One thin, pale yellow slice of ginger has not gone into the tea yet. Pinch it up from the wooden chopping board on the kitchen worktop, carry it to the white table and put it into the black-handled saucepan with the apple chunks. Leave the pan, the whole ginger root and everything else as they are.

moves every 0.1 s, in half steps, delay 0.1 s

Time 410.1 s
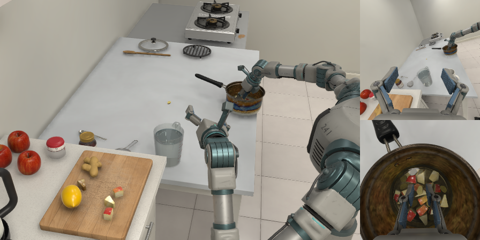C532 R586752703473589536579499562028e660685631 L528663513488508599591541508096e549720410

R508448491
R508432488
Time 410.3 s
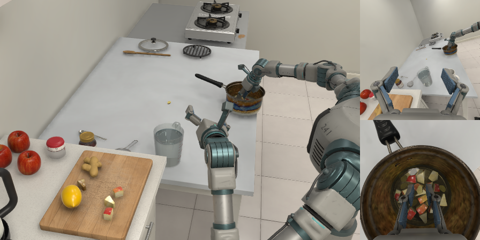C532 R586750702473589536579499562028e661684631 L528663513488508599591541508096e549720410

R513418482500500500518
R518406476
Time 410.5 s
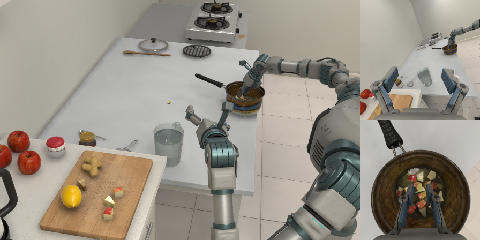C532 R587743701472589536579499562028e664681631 L528663513488508599591541508096e549720410

R522406471499500502534
R522416469
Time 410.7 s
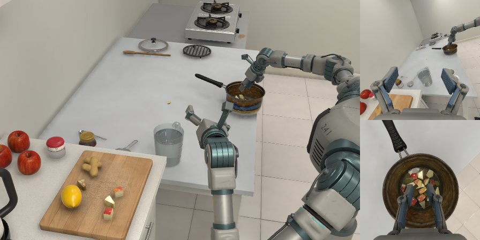C532 R589734699473589537579499562041e669676631 L528663513488508599591541508096e549720410

R520434470498500499522
R518452476
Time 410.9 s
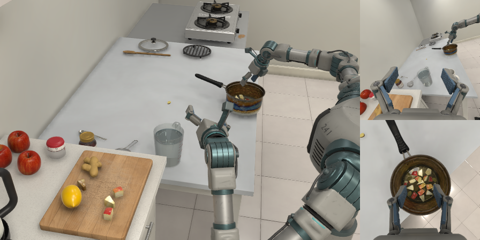C532 R591725696472589536579500562063e673672631 L528663513488508599591541508096e549720410

R512470484
hold
